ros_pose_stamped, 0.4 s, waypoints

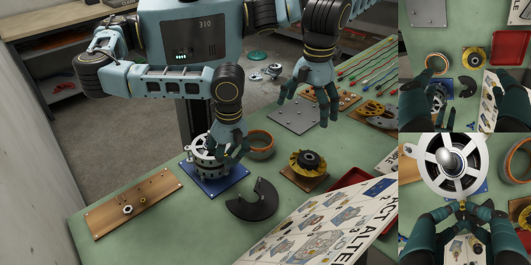R 461 39 122, 0 0 -100, -27 96 0, 6, tips 18 -14 129, 19 8 128, -19 5 127, -19 -4 127. L 423 240 221, 0 0 -100, 87 49 0, 110, tips 19 63 131, 19 -63 131, -19 -63 131, -19 63 132. Base. Camera 917 -51 611, -76 3 -65, 11 99 -9
right_pose: {position: {x: 0.4610, y: 0.0386, z: 0.1219}, orientation: {x: -0.136, y: 0.991, z: 0.001, w: 0.000}}
right_gripper: {position: 0.0057}
right_thumb: {thumb_x: 0.0184, thumb_y: -0.0143, thumb_z: 0.1292}
right_index: {index_x: 0.0186, index_y: 0.0076, index_z: 0.1283}
right_middle: {middle_x: -0.0186, middle_y: 0.0048, middle_z: 0.1272}
right_ring: {ring_x: -0.0186, ring_y: -0.0041, ring_z: 0.1273}
left_pose: {position: {x: 0.4230, y: 0.2402, z: 0.2207}, orientation: {x: 0.504, y: 0.864, z: 0.001, w: 0.000}}
left_gripper: {position: 0.1099}
left_thumb: {thumb_x: 0.0191, thumb_y: 0.0632, thumb_z: 0.1314}
left_index: {index_x: 0.0186, index_y: -0.0628, index_z: 0.1313}
left_middle: {middle_x: -0.0186, middle_y: -0.0627, middle_z: 0.1314}
left_ring: {ring_x: -0.0186, ring_y: 0.0625, ring_z: 0.1316}
base: {forward: 0.0000, left: 0.0000, turn_left: 0.000}

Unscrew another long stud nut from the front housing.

right_pose: {position: {x: 0.4486, y: 0.0530, z: 0.1234}, orientation: {x: -0.605, y: 0.796, z: 0.000, w: -0.001}}
right_gripper: {position: 0.0000}
right_thumb: {thumb_x: 0.0184, thumb_y: 0.0194, thumb_z: 0.1056}
right_index: {index_x: 0.0186, index_y: -0.0337, index_z: 0.0875}
right_middle: {middle_x: -0.0186, middle_y: -0.0337, middle_z: 0.0882}
right_ring: {ring_x: -0.0186, ring_y: 0.0351, ring_z: 0.0869}
left_pose: {position: {x: 0.4229, y: 0.2407, z: 0.2205}, orientation: {x: 0.504, y: 0.864, z: 0.000, w: 0.000}}
left_gripper: {position: 0.1098}
left_thumb: {thumb_x: 0.0190, thumb_y: 0.0638, thumb_z: 0.1313}
left_index: {index_x: 0.0186, index_y: -0.0636, index_z: 0.1313}
left_middle: {middle_x: -0.0186, middle_y: -0.0635, middle_z: 0.1314}
left_ring: {ring_x: -0.0186, ring_y: 0.0632, ring_z: 0.1317}
base: {forward: 0.0001, left: -0.0001, turn_left: 0.000}
